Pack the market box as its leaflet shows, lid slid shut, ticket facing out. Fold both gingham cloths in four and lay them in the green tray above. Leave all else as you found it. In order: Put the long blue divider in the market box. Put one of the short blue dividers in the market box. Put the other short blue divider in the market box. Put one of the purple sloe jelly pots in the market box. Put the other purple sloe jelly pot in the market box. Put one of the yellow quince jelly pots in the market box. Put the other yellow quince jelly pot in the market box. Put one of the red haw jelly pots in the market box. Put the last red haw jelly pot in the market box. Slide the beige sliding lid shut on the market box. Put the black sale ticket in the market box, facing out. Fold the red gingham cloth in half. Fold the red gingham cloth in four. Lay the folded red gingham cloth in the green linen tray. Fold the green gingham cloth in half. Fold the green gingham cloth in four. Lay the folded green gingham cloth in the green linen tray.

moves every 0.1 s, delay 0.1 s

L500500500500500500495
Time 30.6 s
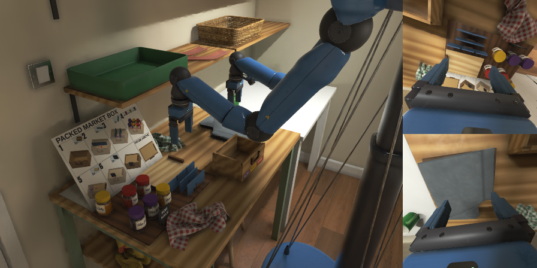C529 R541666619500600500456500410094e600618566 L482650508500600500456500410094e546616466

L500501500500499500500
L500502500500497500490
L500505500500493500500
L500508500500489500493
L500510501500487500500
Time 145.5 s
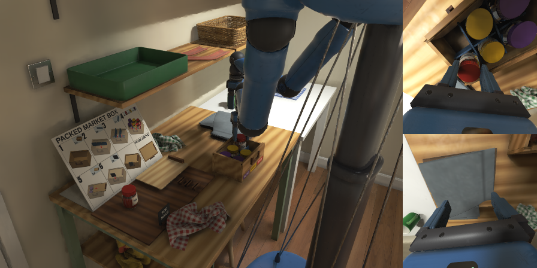C529 R542665619500600500455500411094e590616555 L545683561500600500402500479049e542620481

L500511500
L500509500
L500506500
L500504499
L500502499
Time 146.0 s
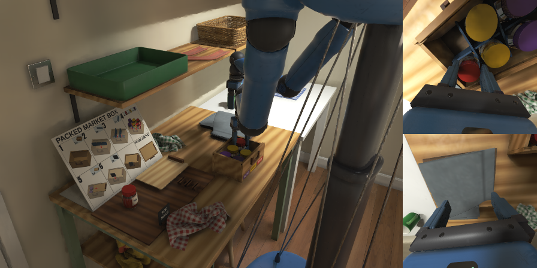C529 R542666619500600500455500411094e590616555 L545689561500600500402500479049e543620481

hold
hold
L500500500500500500515
L500500500500500500505
hold
hold
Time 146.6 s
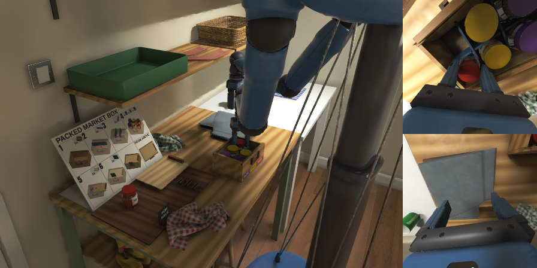C529 R542665619500600500455500411094e590616555 L545689561500600500402500479049e542620481

hold
hold
hold
hold
L500498500
L500495500
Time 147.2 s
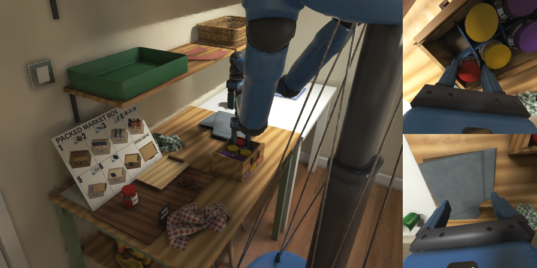C529 R542665619500600500455500411094e590616555 L545689561500600500402500479054e542620481

L500491500
L500488499
L500484499
L501483500
L501485500
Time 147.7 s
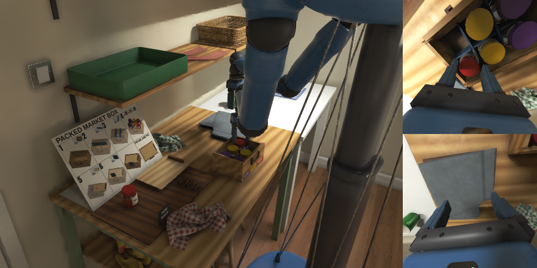C529 R542665619500600500455500411094e590616555 L545683561500600500402500479054e542621481

L500489500
hold
hold
hold
L496499497500498500504
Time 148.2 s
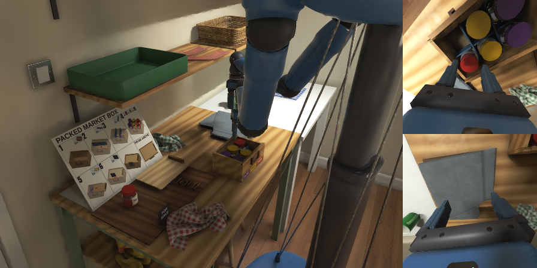C529 R542665619500600500455500411094e590616555 L545679561500600500402500479054e542621481

L491499492500495500500
L483499486500490500500
L477500480500486500503
L473499477500484500500
L471499476500483500500
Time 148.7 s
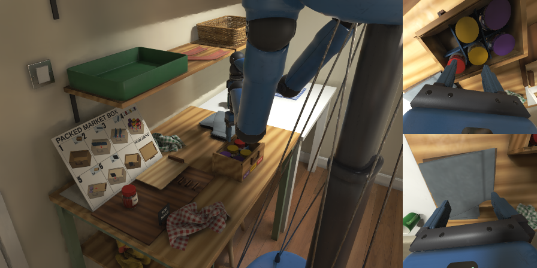C529 R542666619500600500455500411094e590616555 L537679553500600500407500462057e540623475

L472500476500483500500
L472500476499482500500
L471499476499482500500
L471499476500483500503
L472500476500483500500
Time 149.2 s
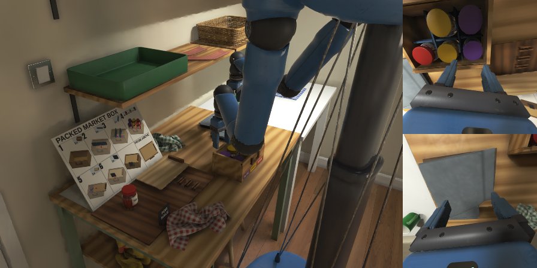C529 R542665619500600500455500411094e590616555 L521678540500600500425500433057e537626463

L472500476500483501500
L472499476500483501500
L472500476499483500500
L472501477499482500500
L472501478500482501500
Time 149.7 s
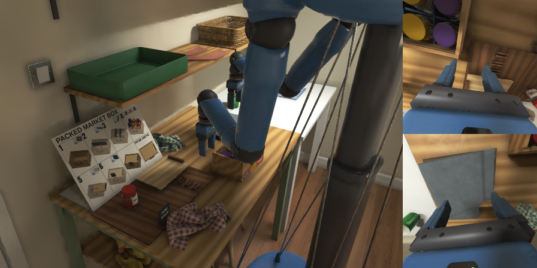C529 R542665619500600500455500411094e590616555 L505678526501600500451500413060e536628454

L472502478500483501500
L472502478500483500505
L473502478500483500500
L473502478499483501500
L472502479499483501500
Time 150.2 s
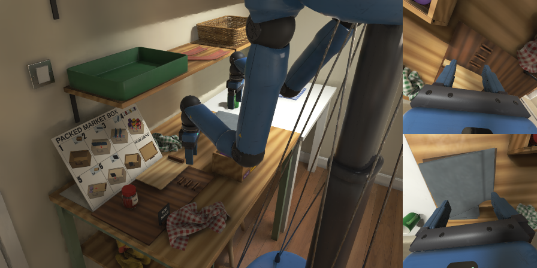C529 R542665619500600500455500411094e590616555 L489680514500600500483500401060e536629450

L472502479500483500500
L473502478500483500500
L473502478500482501500
L472502478499482501500
L472502478499483500503
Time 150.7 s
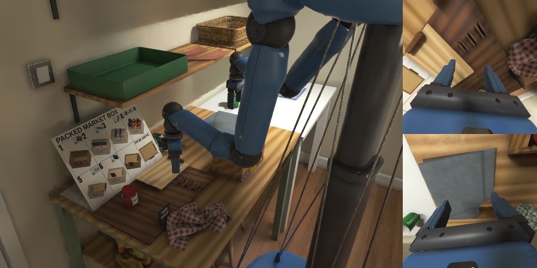C529 R542665619500600500455500411094e590616555 L474681502500600500517500402065e534629449

L472502478500483500500
L472501479500483501500
L473502478500483501500
L473502478500483500496
L473502479499484500500
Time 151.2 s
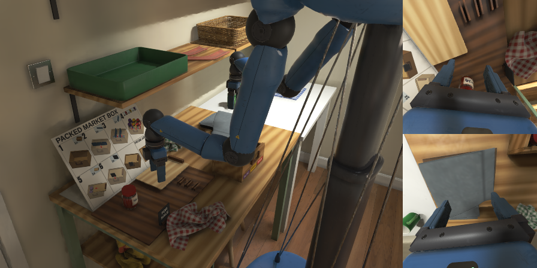C529 R542665619500600500455500411094e590616555 L457682488500600501552500414068e527628450

L473501480499485500500
L473501482500489501506
L473501484500493501500
L475500486
L476500488
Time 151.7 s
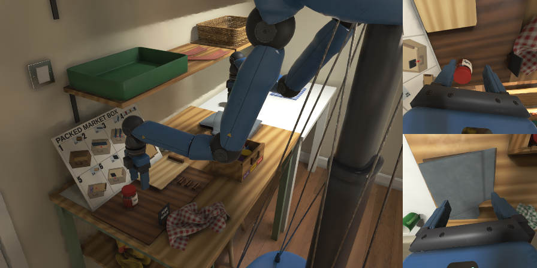C529 R542665619500600500455500411094e590616555 L443683479500600500566500425064e519626451

L478503489
L482505491500500500503
L489508495
L495510497500500501495
L499509499
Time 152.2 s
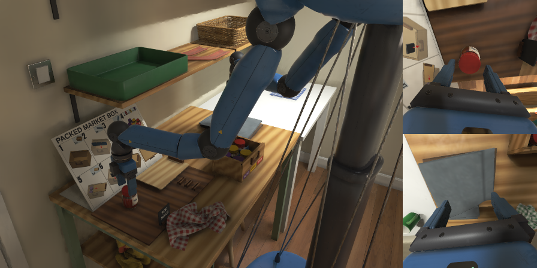C529 R542665619500600500455500411094e590616555 L434686474501600500566500425067e511623451

L500507500
L500503500500500500506
hold
hold
hold
hold
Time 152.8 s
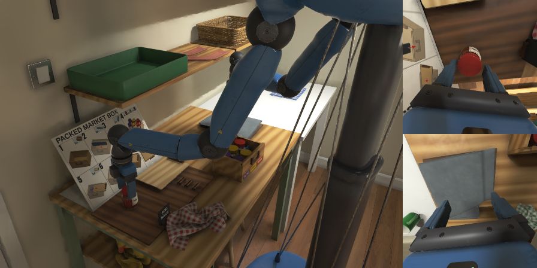C529 R542665619500600500455500411094e590616555 L434689474500600500566500425062e510623451

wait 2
L501500500500500500460
L500500500500500500460
L500500500500500500460
L500500500500500500460
L501500500500500500460
L501500500500500500490
L500500500500500500490
L500500500500500500490
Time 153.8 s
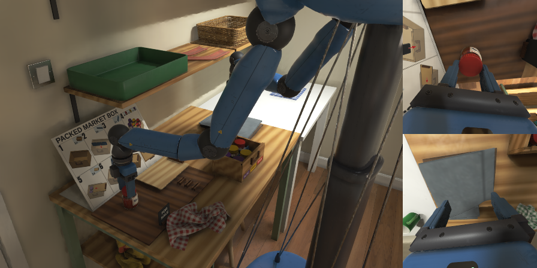C529 R542665619500600500455500411094e590616555 L434689474500600500566500425049e510623451

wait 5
L501496500
L502492500
L506488500
L513487500
L521487501
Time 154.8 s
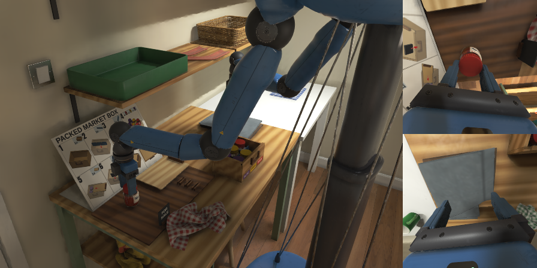C529 R542666619500600500455500411094e590616555 L436685474500600500566500425049e512624451

L528489502
L531491504
L532491508500502499500
L532489513500504499500
L533487517500505500500
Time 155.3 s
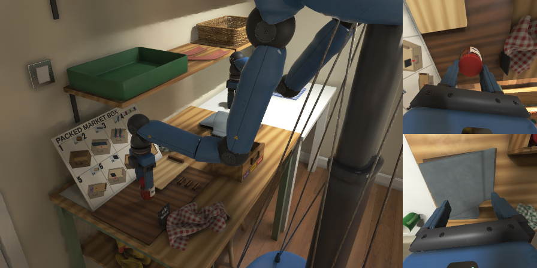C529 R542665619500600500455500411094e590616555 L452680477500600500565500424049e525627448

L533487519500505500500
L533487521500506500500
L533486521500506499500
L533486521500506499500
L533487522501507500500
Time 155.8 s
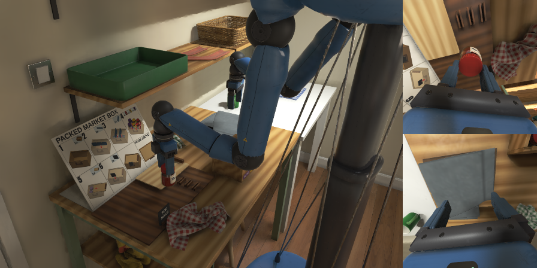C529 R542665619500600500455500411094e590616555 L470672489500600499556500417049e535629446

L533488522501507500500
L534489521500506499500
L535491521500505499500
L535493521500505499500
L535494521500505500500
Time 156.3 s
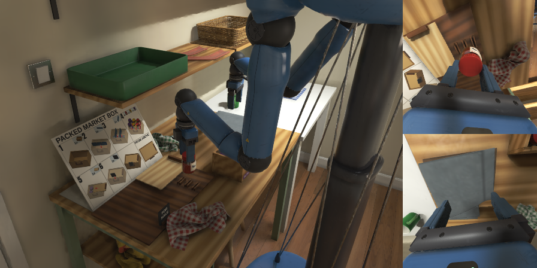C529 R542665619500600500455500411094e590616555 L489667501500600499546500411049e540629443

L535495521501505500500
L536495521501505499500
L535496522500505499500
L534496524500505499500
L533497526500504499500
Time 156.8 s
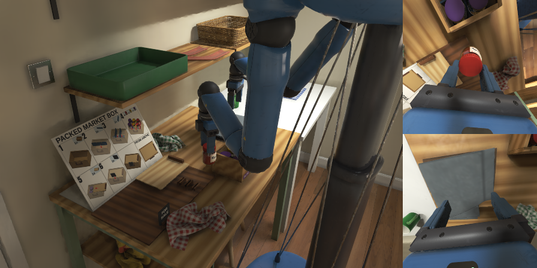C529 R542665619500600500455500411094e590616555 L508664513500600500537500407049e541629443

L532498527500504500500
L532499527501504500500
L532500527501504499500
L532499527500504499500
L532499528500504500500
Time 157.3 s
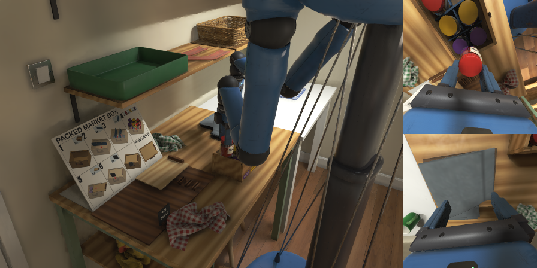C529 R542665619500600500455500411094e590616555 L526664527500600500530500405049e539629451

L532499528501504500500
L532499528501504499500
L532499527500504499500
L532498527500504500500
L531499526500503500500
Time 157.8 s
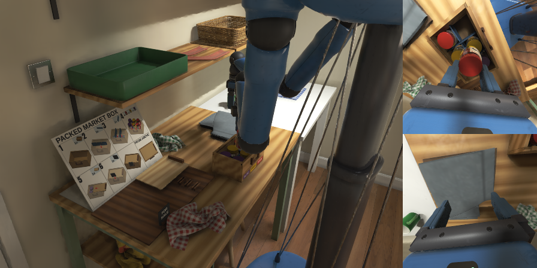C529 R542665619500600500455500411094e590616555 L544664543500600499522499402049e541626464

L527501522501503499500
L520504516501503499500
L514506511
L507506506
L502506502
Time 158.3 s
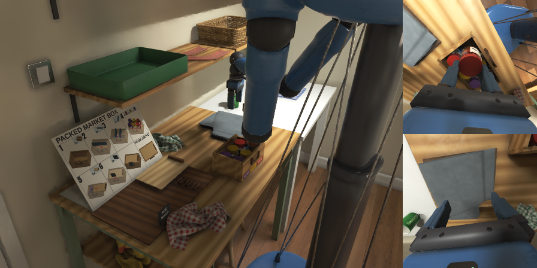C529 R542666619500600500455500411094e590616555 L556667553500600500518500402049e545623474

hold
hold
hold
L500501499
L500504500
L500507500
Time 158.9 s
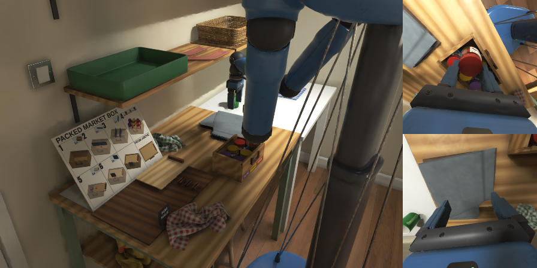C529 R542666619500600500455500411094e590616555 L556668553500600500518500402049e545623474

L501509500
L501511500
L501512500
L500513500
L500514500
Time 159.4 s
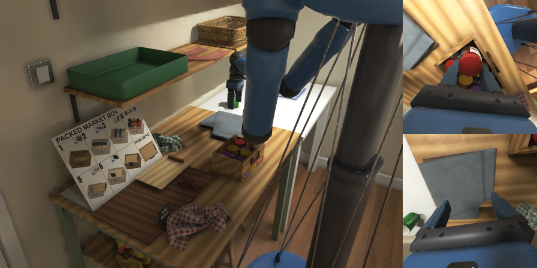C529 R542665619500600500455500411094e590616555 L556674553500600500518500402049e545623474

L500514500
L500514499
L500513499
L500512500
L500512500
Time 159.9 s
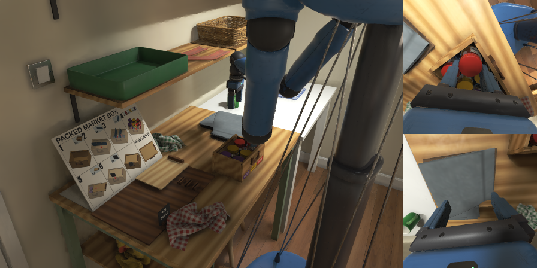C529 R542666619500600500455500411094e590616555 L556682553500600500518500402049e545623474

L500510500
L500508500
L501507500
L501504500
L500502500
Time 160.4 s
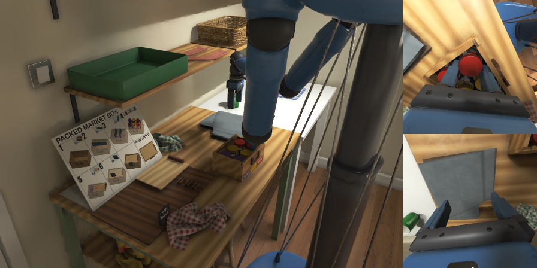C529 R542666619500600500455500411094e590616555 L556688553500600500518500402049e545623474

hold
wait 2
L500500499500500500515
L500500499500500500505
hold
hold
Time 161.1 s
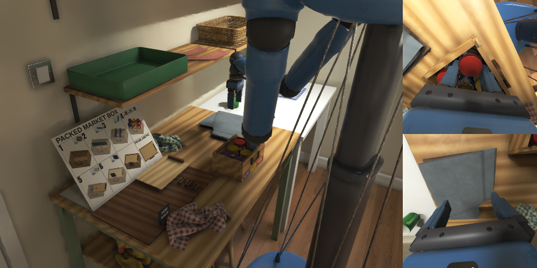C529 R542665619500600500455500411094e590616555 L556689553500600500518500402051e545623474

hold
hold
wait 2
L500498500
L500495500
L500491500
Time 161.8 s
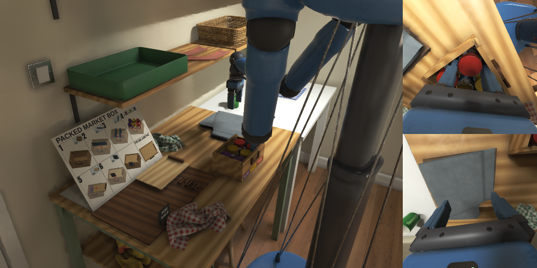C529 R542665619500600500455500411094e590616555 L556689553500600500518500402054e545623474

L500488500
L501484500
L501482500
L500485500
L500490499
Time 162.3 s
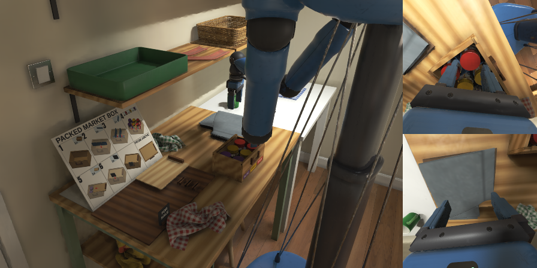C529 R542665619500600500455500411094e590616555 L556682553500600500518500402054e545623474

L500495500
L500498500
hold
hold
L495499496500499500497
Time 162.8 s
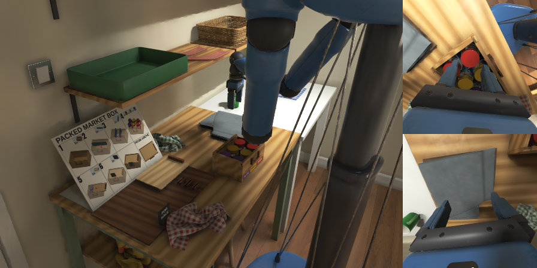C529 R542665619500600500455500411094e590616555 L556679553500600500518500402054e545623474

L490498491500498500490
L482496484500496500500
R500500499500500500497 L475494478500493500500
R499500498 L472494474500492500493
R497500497500500500491 L470494473499492500495
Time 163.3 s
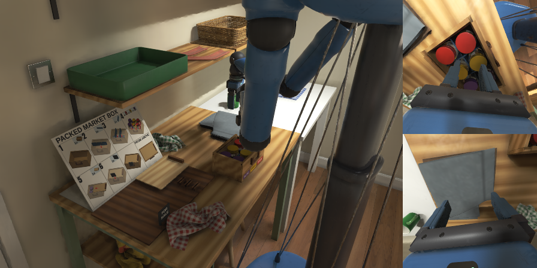C529 R542666619500600500455500411094e590616555 L547677545501600500526500403043e543626467

R491501491501500501500 L469494474499492501500
R485504485501501501485 L470494474500492501497
R479506478501501502500 L470493473500492500500
R474506473501501503494 L469493472499492500496
R472506471501501503500 L469494473500492501500
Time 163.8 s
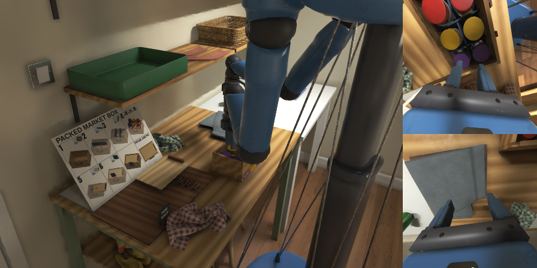C529 R534668611497600501454500411073e589617551 L530673530501600500541500409032e540628453

R472507470501501502493 L470494473500491501497
R472507470502501502500 L470494473499491500500
R472507471502501503494 L469494474499492500500
R472507471501500503500 L469495474500493501500
R471508471501500503494 L469497474500493501500
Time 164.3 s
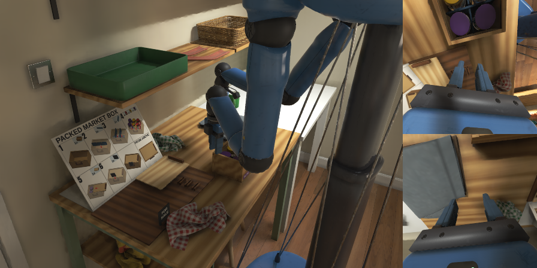C529 R518672594493600505453501412059e586619543 L513670515501600500555500416029e541629443

R471507471501501503500 L469498474499493501500
R472506471501501503494 L468499473499494500496
R472507471501501503500 L468500474500494500500
R472507471501501503496 L468500474500494501495
R472507471501501503500 L468499474499494501505
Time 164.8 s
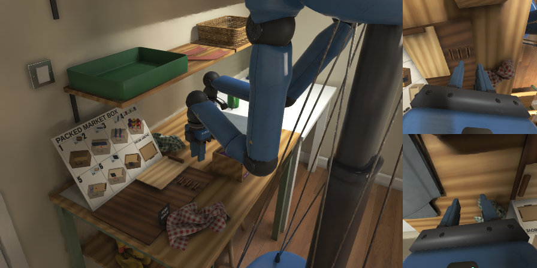C529 R503676578488599507451500413043e581619537 L496669500501600501565500424024e544629439

R473507471501500502495 L468499474499494501500
R473507470501500502500 L468499474500494501500
R473507470501501502496 L468499474500494500497
R473507470 L468500474499494500507
R473507470500500502496 L468500474499494501500
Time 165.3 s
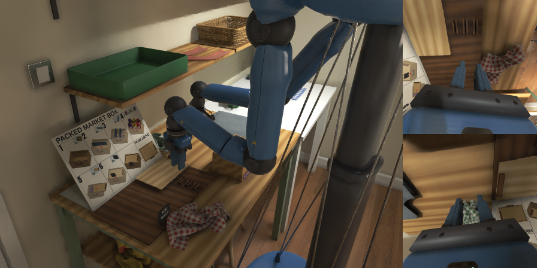C529 R487680561485598510450501413034e574616532 L478669485501600501574500432024e543629441

R473507470 L467499474499493501500
R474507472501501501500 L468499474499493500500
R478505476501501501500 L468499473500494500500
R484503482 L468499474500494501497
R491502489500500501500 L470499475499494501500
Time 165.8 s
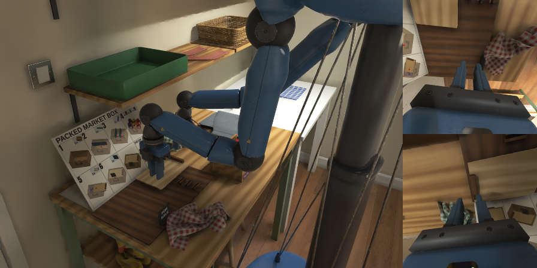C529 R474684546483598511449501414030e562609527 L461668470501600501582500442021e535629444

R497501496 L473499478499495500507
L480499483500496500500
R500499500 L487499489
L493499495499499501500
hold
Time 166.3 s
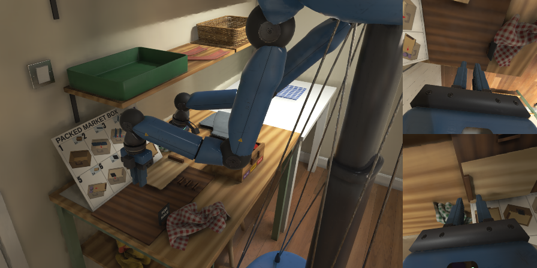C529 R472684544482598511449500414030e559607526 L449668460501600500586500448018e526628445

hold
hold
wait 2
R500502500 L500502500
R500509500e501509500 L501509500e500509500
R500516500e501519500 L501516500e500518500
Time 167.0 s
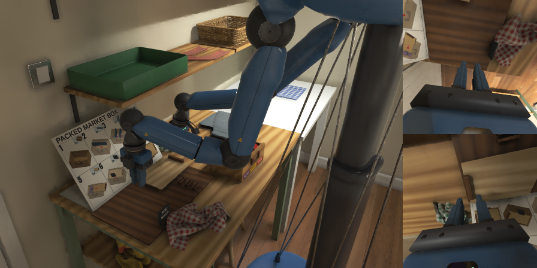C529 R472685544482598511449500414030e559607526 L449668460500600500586500449018e525628445

R500519500e501523500 L500519500e499521500
R499516500e501518500 L499516500e499517500
R500509500e501510500 L500509500e500510500
hold
hold
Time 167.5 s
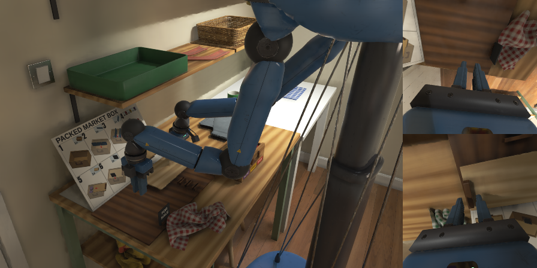C529 R472693544482598511449500414030e559616526 L449677460500600500586500449018e525637445

hold
hold
R500501500500500500494
R500503500
R500505501
